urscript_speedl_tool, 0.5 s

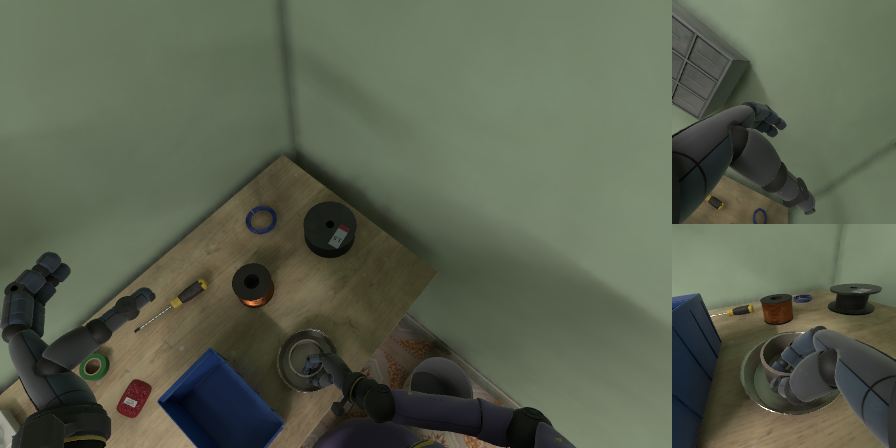R -33 1007 108, -69 71 -15, -21 0 98, 0, tips 17 31 105, 26 47 106, 7 47 106. L -224 375 122, 30 19 93, 95 -6 -30, 83, tips 17 11 104, 26 -92 107, 7 -92 107. Camera 1049, 3 89 46, 100 -3 0

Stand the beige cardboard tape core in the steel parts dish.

speedl(in_tool([-0.001, 0.004, -0.001, 0.00, 0.00, 0.00]), a=5) # right
rq_move(197) # right
set_thumb([-0.001, -0.026, 0.003]) # right
set_index([0.000, 0.026, 0.003]) # right
set_middle([0.000, 0.024, 0.001]) # right
speedl(in_tool([0.000, 0.000, 0.000, 0.00, 0.00, 0.00]), a=5) # left
rq_move(0) # left
set_thumb([0.000, 0.000, 0.000]) # left
set_index([0.000, 0.000, 0.000]) # left
set_middle([0.000, 0.000, 0.000]) # left
